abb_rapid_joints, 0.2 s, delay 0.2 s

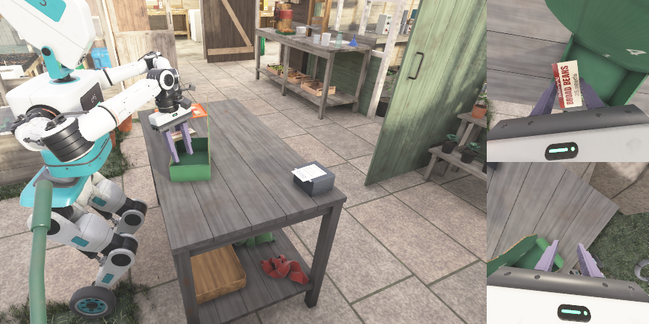R joints 111 49 -90 101 -80 98 -78, 479 -239 201, 13 0 -99, -76 -64 -10, 49. L joints 103 24 -93 99 -82 92 -73, 450 79 124, 6 5 -100, 54 -84 -1, 57. Torso joints 248. Base. Camera 581 -1070 689, 11 84 -54, 99 -13 1
T_ROB_R: MoveAbsJ [110.5,48.9,-90.3,100.6,-80.0,97.7,-77.6], vmax, fine, tool0;
T_ROB_R: g_MoveTo 48.6;
T_ROB_L: MoveAbsJ [102.9,24.1,-93.0,98.8,-82.4,92.4,-73.0], vmax, fine, tool0;
T_ROB_L: g_MoveTo 56.8;
Set_torso [247.5];
Set_base [0.0,0.0,0.0];

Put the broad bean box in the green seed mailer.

T_ROB_R: MoveAbsJ [110.5,48.9,-90.3,100.5,-80.0,97.6,-77.7], vmax, fine, tool0;
T_ROB_L: MoveAbsJ [100.2,9.0,-93.1,83.9,-84.9,89.1,-97.6], vmax, fine, tool0;
T_ROB_L: g_MoveTo 53.5;
Set_base [-0.1,0.1,0.0];
